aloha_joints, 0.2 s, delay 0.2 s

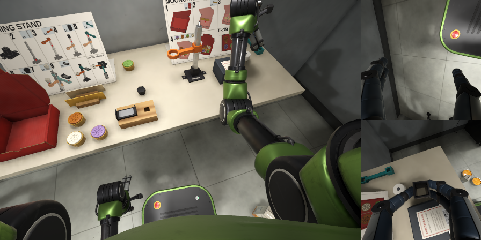R joints 8 47 96 -27 -93 150, 673 -444 1003, -5 -62 -78, -99 11 -2, 21, tips 0 -19 143, 12 20 146, -12 20 146. L joints 3 -43 129 0 -103 0, 213 227 563, 39 2 -92, -92 -5 -39, 126, tips 0 75 145, 12 -74 147, -12 -74 147. Torso joints 416. Camera 99 -11 1406, 50 -8 -86, -16 -99 0
[0.046, -0.751, 2.252, 0.000, -1.799, 0.003, 1.00, 0.000, 0.075, 0.145, 0.012, -0.074, 0.147, -0.012, -0.074, 0.147, 0.143, 0.818, 1.669, -0.473, -1.627, 2.616, 0.17, 0.000, -0.019, 0.143, 0.012, 0.020, 0.146, -0.012, 0.020, 0.146, 0.416]

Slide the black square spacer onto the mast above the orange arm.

[0.047, -0.752, 2.252, 0.000, -1.799, 0.002, 1.00, 0.000, 0.075, 0.145, 0.012, -0.074, 0.147, -0.012, -0.074, 0.147, -0.025, 0.954, 1.716, -0.466, -1.788, 2.557, 0.05, 0.000, 0.010, 0.128, 0.012, -0.006, 0.135, -0.012, -0.006, 0.135, 0.416]
